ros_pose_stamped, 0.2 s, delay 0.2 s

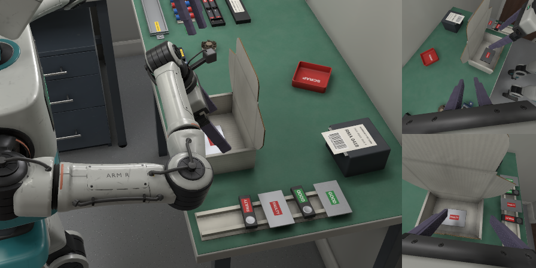R 515 4 116, 47 -4 -88, -10 -100 -1, 128. L 552 282 216, 22 -39 -89, -87 -50 0, 30. Base. Camera 179 -897 1061, 22 67 -71, 95 -31 0
right_pose: {position: {x: 0.5150, y: 0.0038, z: 0.1164}, orientation: {x: 0.969, y: -0.049, z: 0.242, w: 0.008}}
right_gripper: {position: 0.1280}
left_pose: {position: {x: 0.5522, y: 0.2817, z: 0.2161}, orientation: {x: 0.842, y: -0.488, z: 0.200, w: 0.118}}
left_gripper: {position: 0.0302}
base: {forward: 0.0000, left: 0.0000, turn_left: 0.000}

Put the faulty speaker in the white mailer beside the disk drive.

right_pose: {position: {x: 0.5125, y: -0.0897, z: 0.1187}, orientation: {x: 0.966, y: -0.050, z: 0.253, w: 0.014}}
left_pose: {position: {x: 0.5522, y: 0.2816, z: 0.2162}, orientation: {x: 0.842, y: -0.488, z: 0.200, w: 0.117}}
base: {forward: -0.0002, left: 0.0000, turn_left: 0.000}
